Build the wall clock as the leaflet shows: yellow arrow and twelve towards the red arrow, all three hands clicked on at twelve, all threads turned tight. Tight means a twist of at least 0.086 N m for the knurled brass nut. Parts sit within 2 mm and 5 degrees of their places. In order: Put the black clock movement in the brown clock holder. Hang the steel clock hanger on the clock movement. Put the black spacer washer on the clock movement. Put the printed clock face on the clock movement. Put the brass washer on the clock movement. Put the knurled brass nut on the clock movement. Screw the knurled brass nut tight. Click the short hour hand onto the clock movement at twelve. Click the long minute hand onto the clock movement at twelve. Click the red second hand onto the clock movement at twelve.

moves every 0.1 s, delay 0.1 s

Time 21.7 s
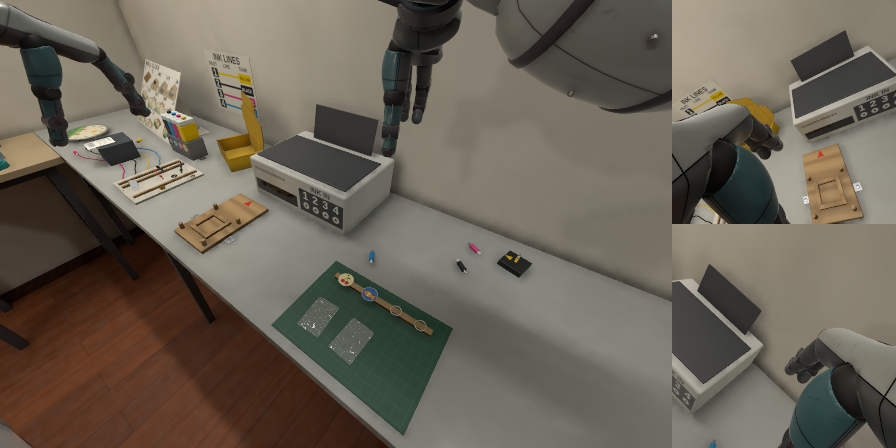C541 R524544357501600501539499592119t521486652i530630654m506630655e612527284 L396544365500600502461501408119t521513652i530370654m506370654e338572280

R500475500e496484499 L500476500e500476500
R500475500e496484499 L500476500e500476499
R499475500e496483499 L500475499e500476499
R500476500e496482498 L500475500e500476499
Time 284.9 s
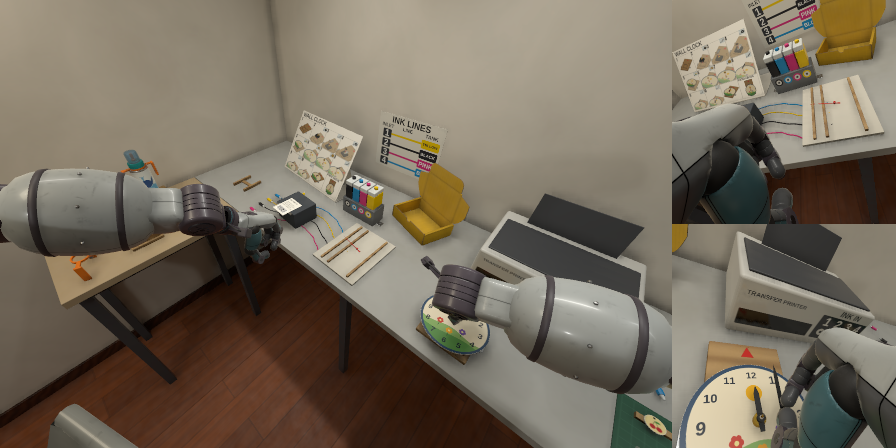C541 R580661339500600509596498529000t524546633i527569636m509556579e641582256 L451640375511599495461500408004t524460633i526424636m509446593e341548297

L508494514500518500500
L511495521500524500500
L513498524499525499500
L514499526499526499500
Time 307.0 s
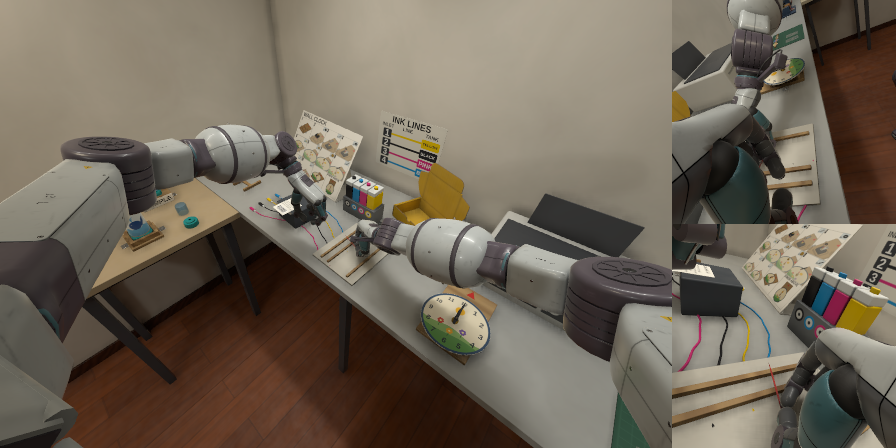C541 R517676416476596513500487599000t524546633i528568636m509555579e595583298 L475648418495599489409500541004t524460633i526424636m509446593e402562348

R507484492499505500500e513492495
R512483484498509500500e520493491
R520483475498514499500e528496485
R526484466497517499500e531499481
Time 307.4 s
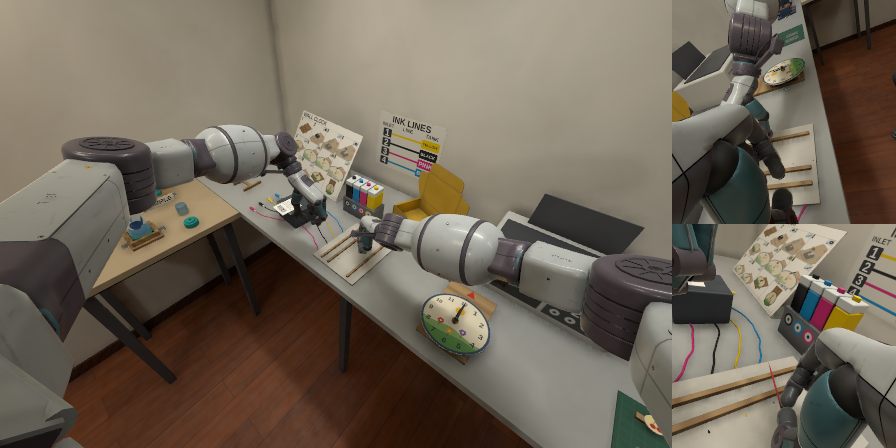C541 R520669413477596514507488599000t524546633i528568636m509555579e601580296 L475648418495599489409500541004t524460633i526424636m509446593e402562348

R532485459497521499500e533499477
R537486454496523499500e533498476
R538492451495524498500e530500476
R539494450495524498500e528501476
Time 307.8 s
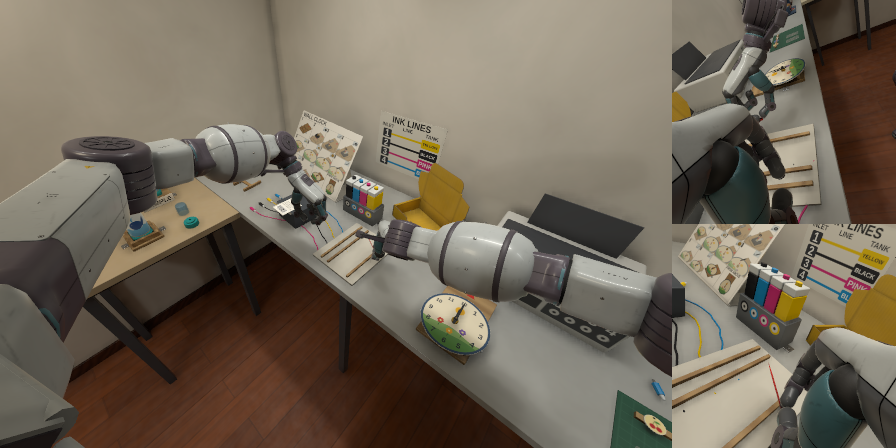C541 R532663397482597516534491593000t524546633i528568636m509555579e614580287 L475648418495599489409500541004t524460633i526424636m509446593e402562348

R539494451495524499500e525500476
R540496451495524500500e524500476
R540499450494524500500e522502476
R540501449494524500500e521504475
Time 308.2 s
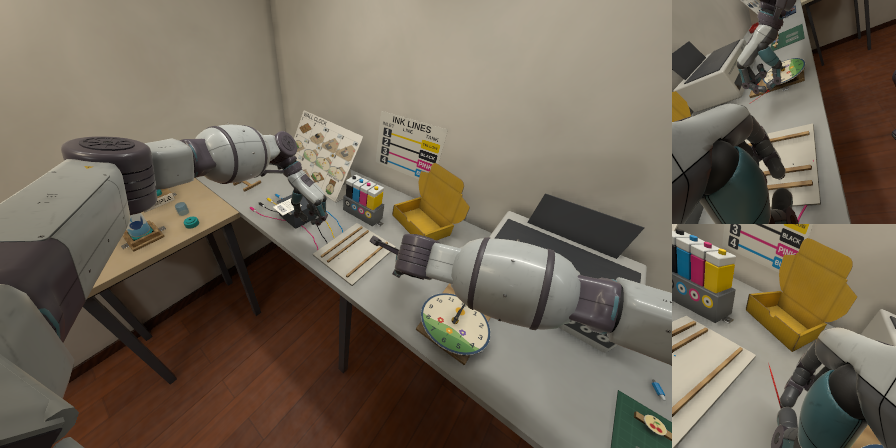C541 R549660377487598517564495577000t524546633i528568636m509555579e626581276 L475648418495599489409500541004t524460633i526424636m509446593e402562348

R540501450495524500500e520504474
R540502451495524500500e519504473
R539503451495525500500e517505472
R537505453495524501500e516506472
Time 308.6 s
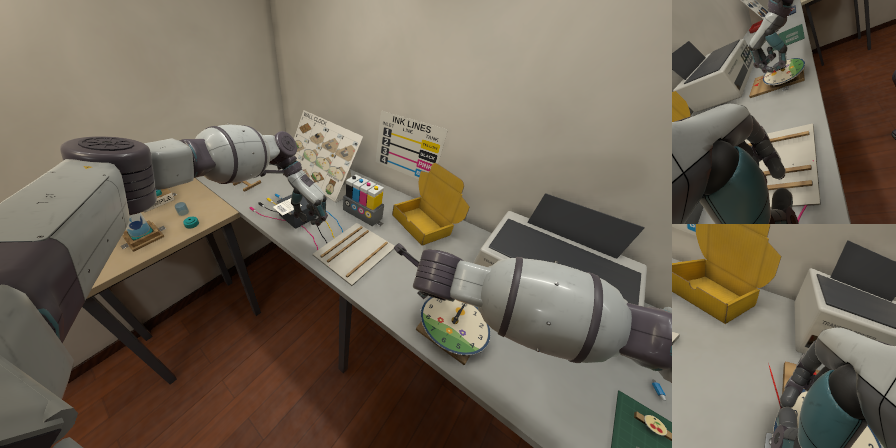C541 R567660355491598515588500548000t524546633i528568636m509555579e637583261 L475648418495599489409500541004t524460633i526424636m509446593e402562348

R532506461495521501500e513506476
R525507469496517501500e509506482
R514504483497511500500
hold
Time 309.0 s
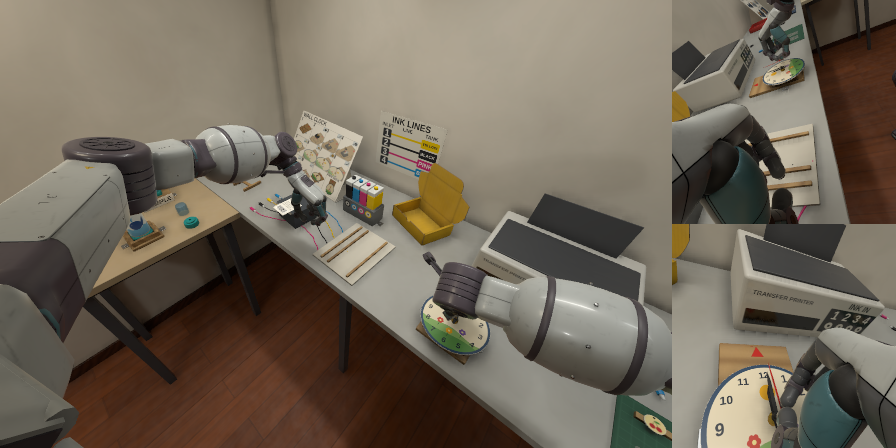C541 R580662340493599513597504522000t524546633i528568636m509555579e641585253 L475648418495599489409500541004t524460633i526424636m509446593e402562348

hold
hold
hold
hold
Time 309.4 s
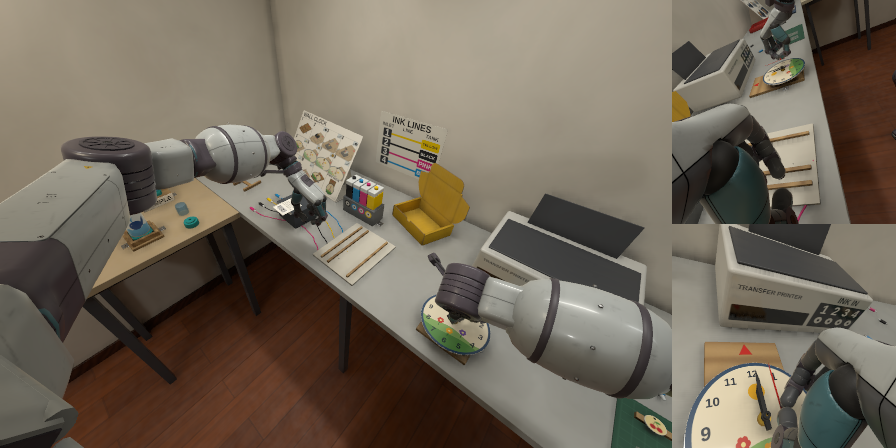C541 R580662339494599512598504520000t524546633i528568636m509555579e641585253 L475648418495599489409500541004t524460633i526424636m509446593e402562348

R499502503500499499500
R498504506500498498500
R497505508500498497500
R498504507500499497500
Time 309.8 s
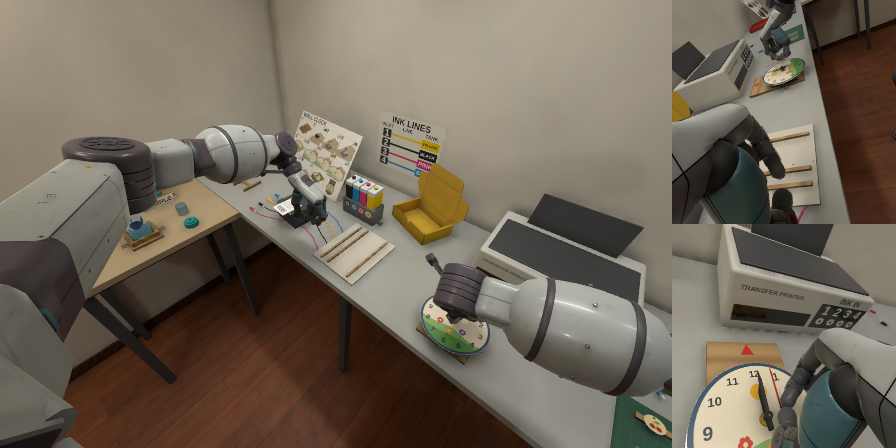C541 R580663340495599512598503522000t524546633i528568636m509555579e640586254 L475648418495599489409500541004t524460633i526424636m509446593e402562348

R499504505500499498500
R500504502
R500504500
R500504499
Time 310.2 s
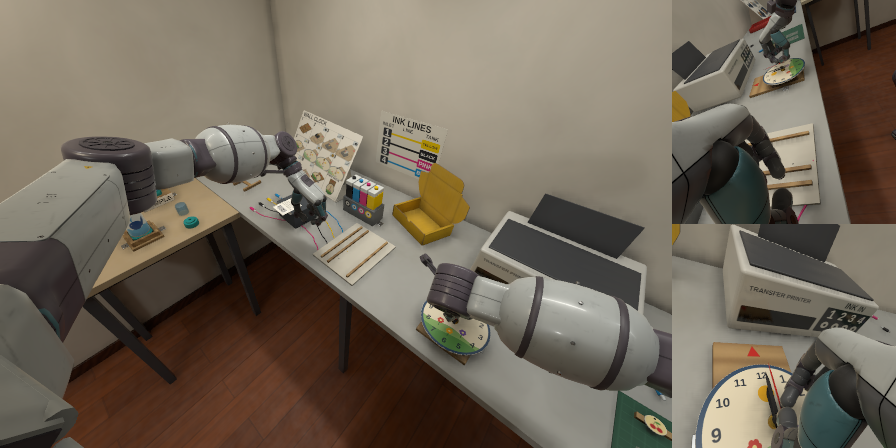C541 R579664342498599511597500523000t524546633i528568636m509555579e639586256 L475648418495599489409500541004t524460633i526424636m509446593e402562348

R500504499
R500503500
hold
hold
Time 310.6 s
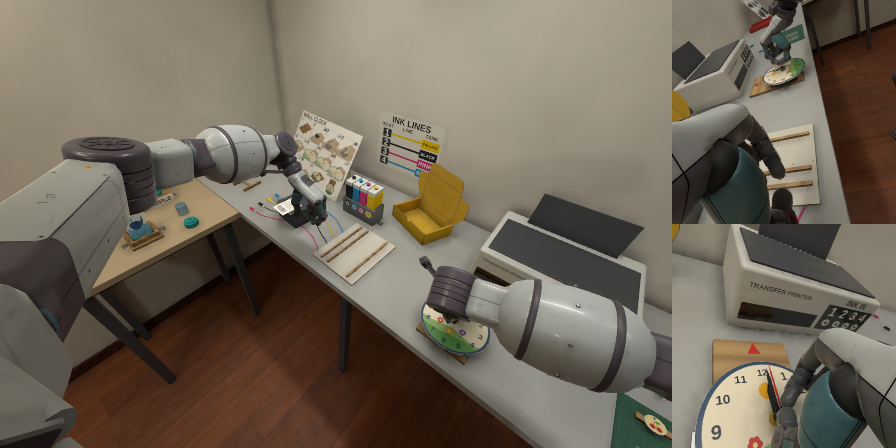C541 R579666342497599512597500523000t524546633i528568636m509555579e638587256 L475648418495599489409500541004t524460633i526424636m509446593e402562348

hold
hold
R501501500
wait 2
R500501501
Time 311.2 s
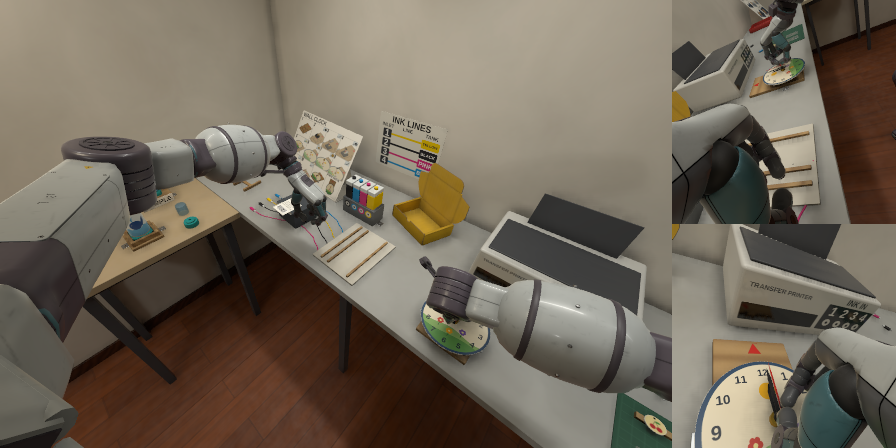C541 R580666342497599512597500523000t524546633i528568636m509555579e638587256 L475648418495599489409500541004t524460633i526424636m509446593e402562348

hold
hold
R500501500
R499502500
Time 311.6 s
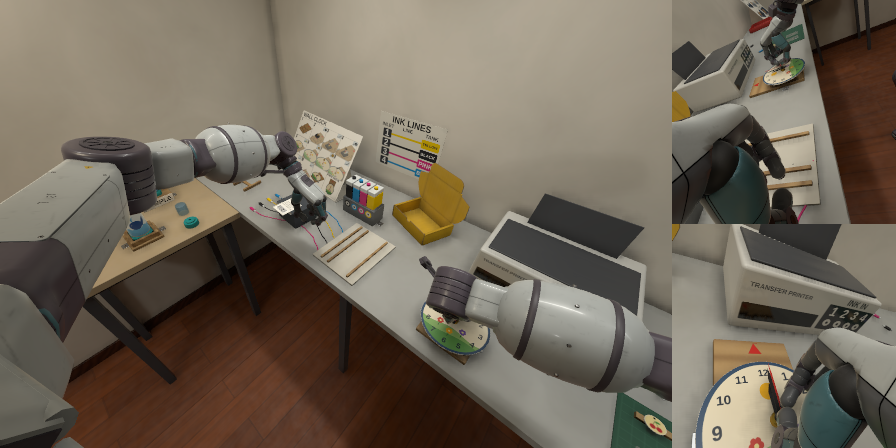C541 R580667343497599512597500523000t524546633i528568636m509555579e638587256 L475648418495599489409500541004t524460633i526424636m509446593e402562348

hold
R499502499
R500502499
hold
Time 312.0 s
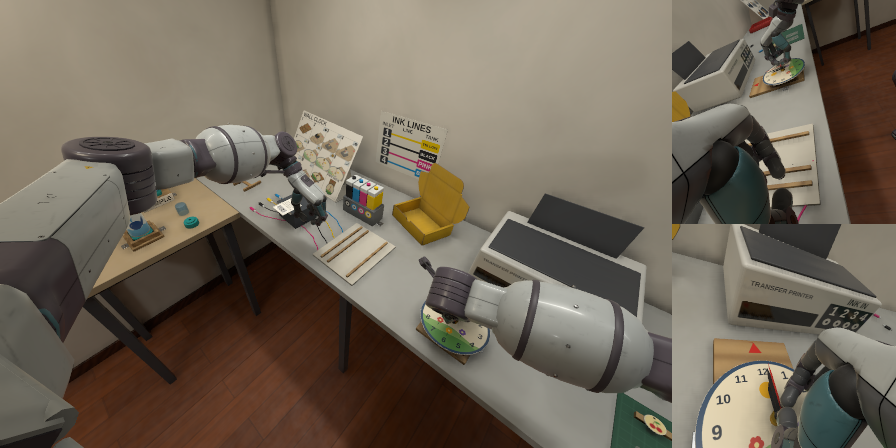C541 R579667342497599512597500523000t524546633i528568636m509555579e638588256 L475648418495599489409500541004t524460633i526424636m509446593e402562348

R501500500
R501501500
hold
R500501500
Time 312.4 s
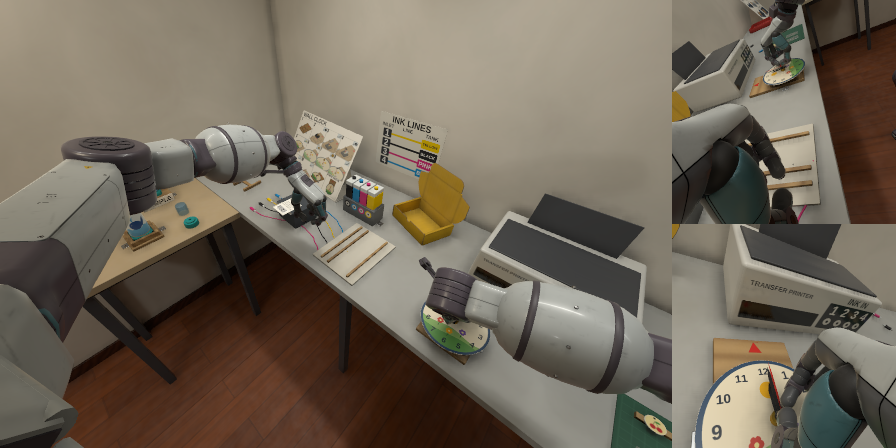C541 R579667342497599512597500523000t524546633i528568635m509555579e638588256 L475648418495599489409500541004t524460633i526424636m509446593e402562348

hold
hold
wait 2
R500502500
R500504500
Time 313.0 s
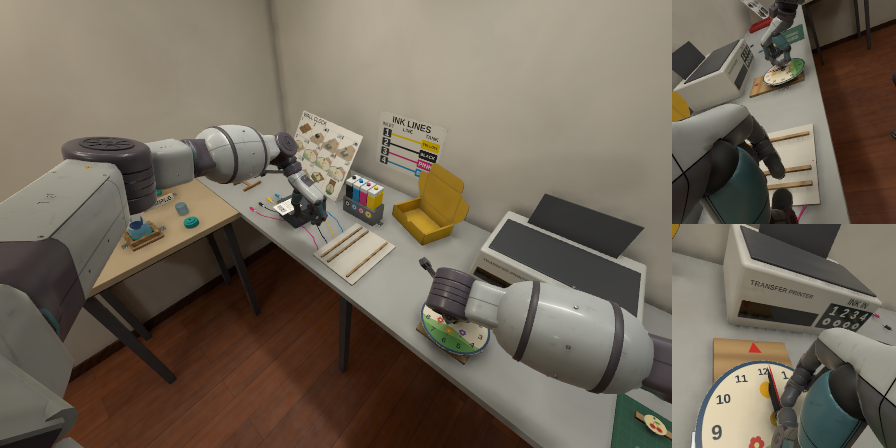C541 R579667342497599512597500523000t524546633i528568635m509555579e638588256 L475648418495599489409500541004t524460633i526424636m509446593e402562348

R500505500
R500506500
R500507500
R500508500e499500503
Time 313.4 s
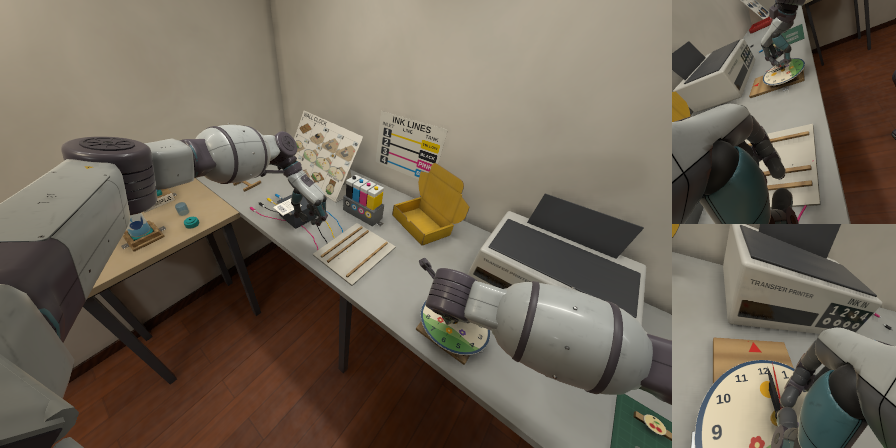C541 R580668343498599512597500523000t524546633i528567635m509555579e638588256 L475648418495599489409500541004t524460633i526424636m509446593e402563349

R500508500e498500503
R500508501
hold
hold
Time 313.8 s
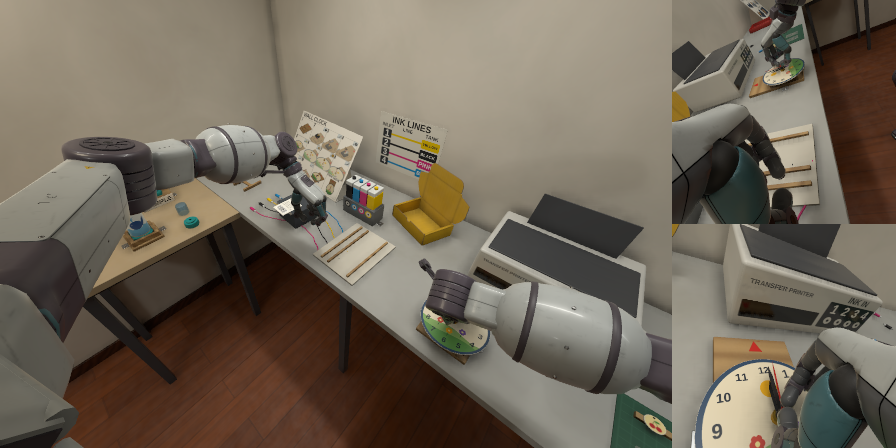C541 R580668343498599512597500523000t524546632i528568634m509555579e638588257 L475648418495599489409500541004t524460633i526424636m509446593e402563349

R500505501
R500502501
R500499500
R500497500
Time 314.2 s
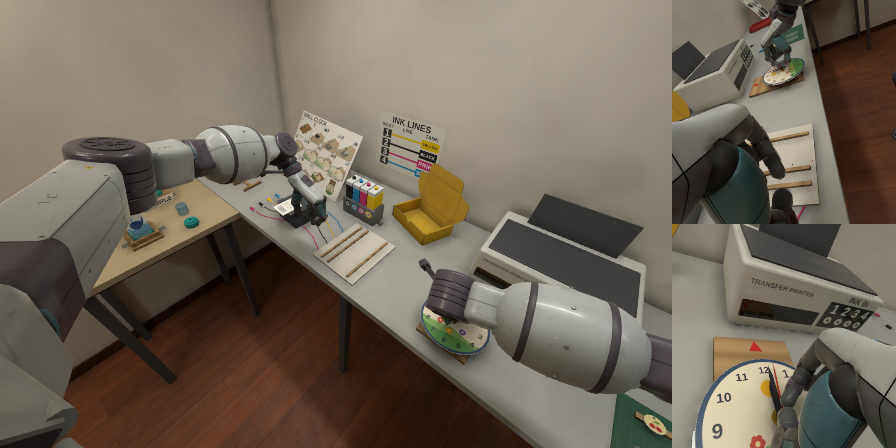C541 R580668343497599512597500523000t524546632i528568635m509555579e638588257 L475648418495599489409500541004t524460633i526424636m509446593e402563348

R500496501
R500496501
hold
hold
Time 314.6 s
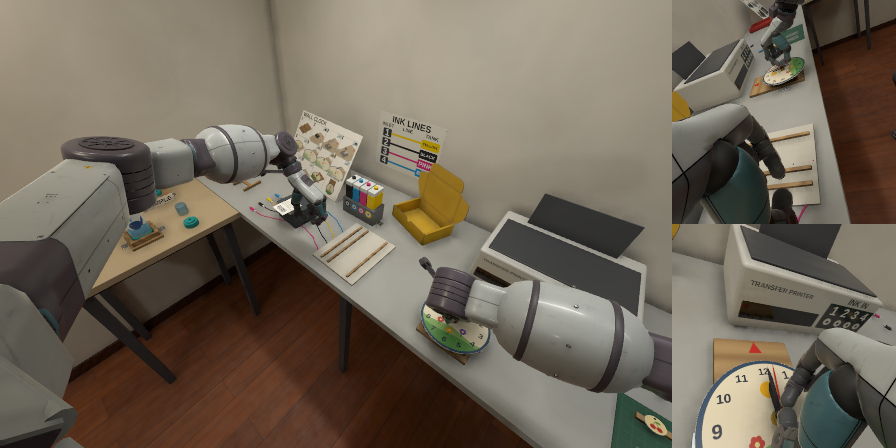C541 R579667342497599512597500523000t524546633i528567635m509555579e638587256 L475648418495599489409500541004t524460633i526424636m509446593e402562348

hold
R500501500t501506497i501494497m500500501
Rt502510495i502490495m500500502
R500502499500498500500t502515492i503486491m500500501
R500502500500496500500
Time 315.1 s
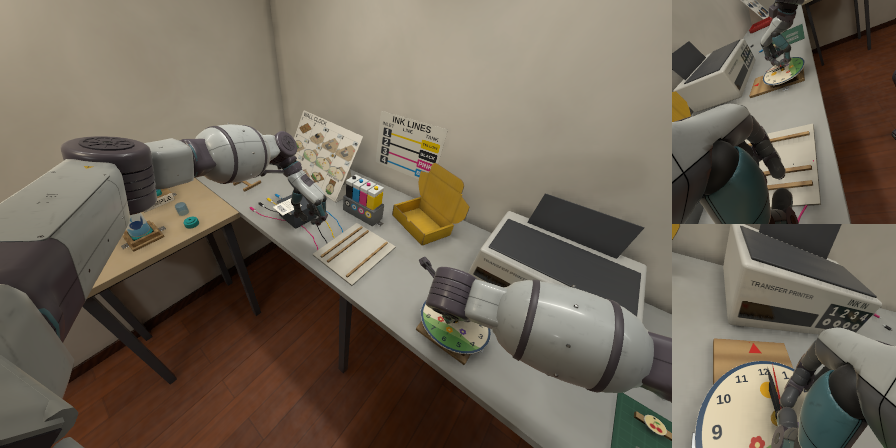C541 R579667342497599512597500523000t524546633i528567635m509555580e638587256 L475648418495599489409500541004t524460633i526424636m509446593e402562348

R500502500500494500500t502516492i503485491m500500499
R500500500500493500500
R500500500500493500500
R500501501500493500500
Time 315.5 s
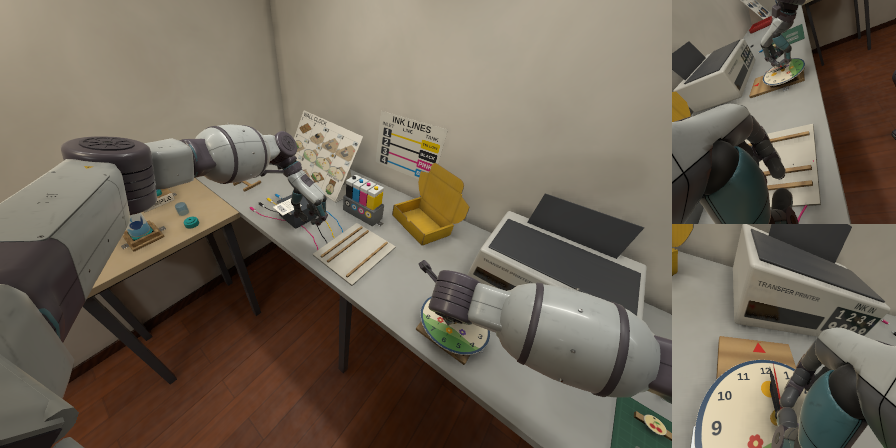C541 R580667342497599511595499531000t524547634i527567636m509555579e640586255 L475648418495599489409500541004t524460633i526424636m509446593e402562348

R500501501500494500500e505494497
R501501500500495500500
R501501500500497500500
hold
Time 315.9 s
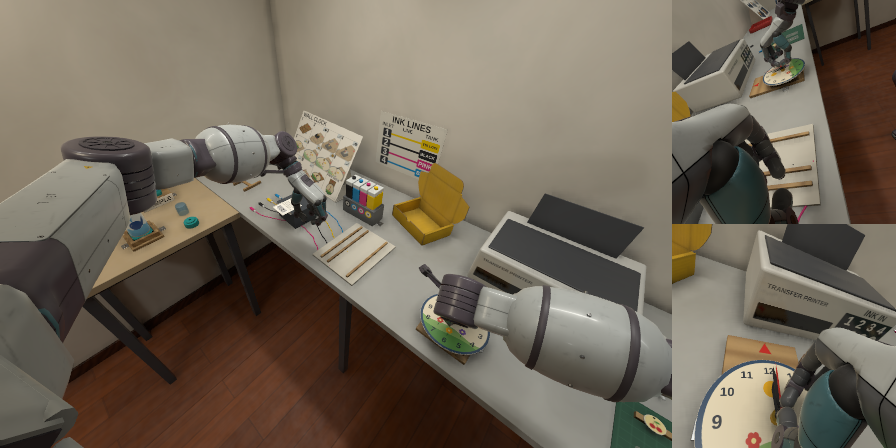C541 R580667343496599511592499538000t524547634i527567636m509555579e641585254 L475648418495599489409500541004t524460633i526424636m509446593e402562348

R500500501
hold
hold
R500501501500497500500
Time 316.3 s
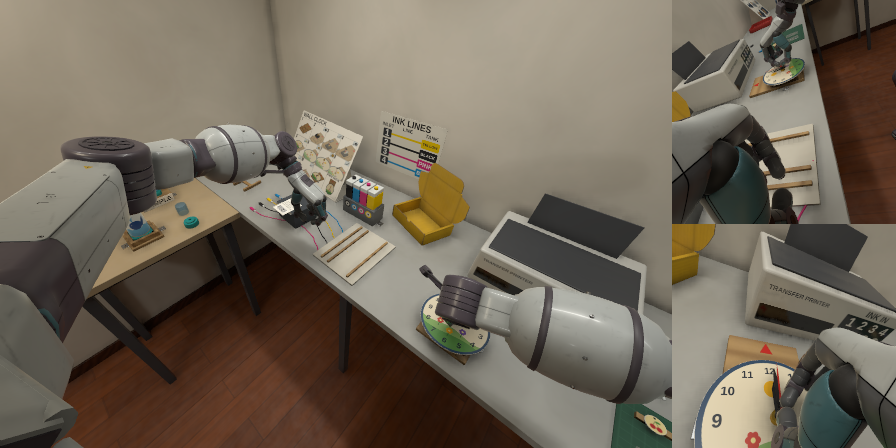C541 R580667342496599511592499539000t524547634i527567636m509555579e641584254 L475648418495599489409500541004t524460633i526424636m509446593e402562348

R500501501500494500500
R500500501500492501500
R500500501500492501500
R500501501500494500500
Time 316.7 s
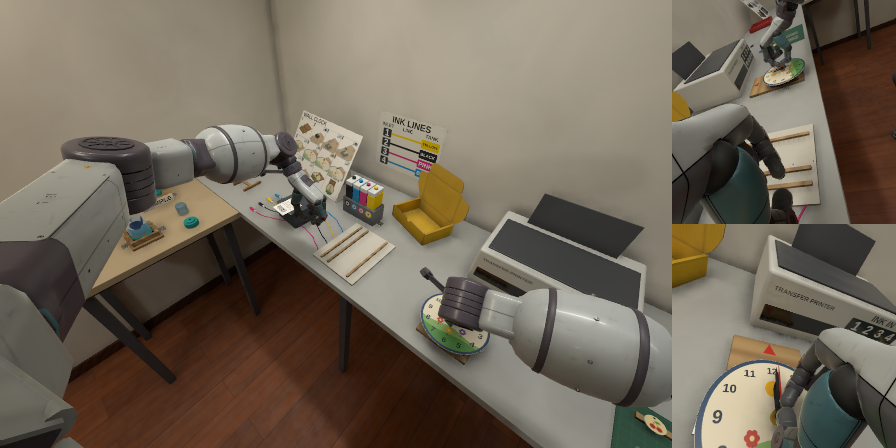C541 R580667343495599511589500545000t524547634i527567636m509555579e642583252 L475648418495599489409500541004t524460633i526424636m509446593e402562348

R500501501500495500500
hold
hold
Rt501512493i503489493
